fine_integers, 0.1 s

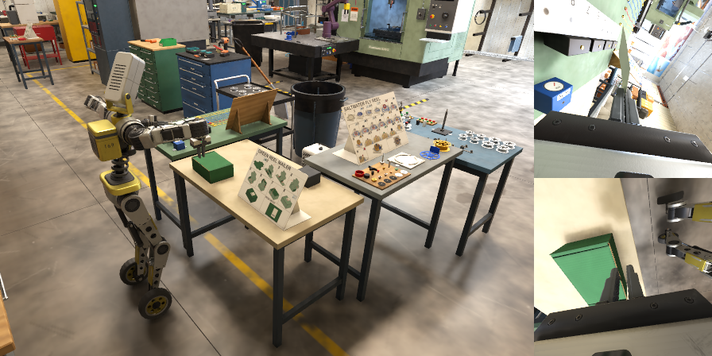R 409 -132 193, 4 14 -99, -100 0 -4, 14. L 447 457 208, 98 -4 -17, 18 19 97, 0. Base. Camera -454 -1937 1120, 52 70 -48, 80 -60 0
40924,-13229,19290,-21304,21353,1102,1408,44749,45652,20802,11952,14062,9582,29,0,0,0

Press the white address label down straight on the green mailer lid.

40924,-13222,19287,-21309,21377,1102,1408,44689,45683,20771,11950,14068,9586,36,-2,5,4
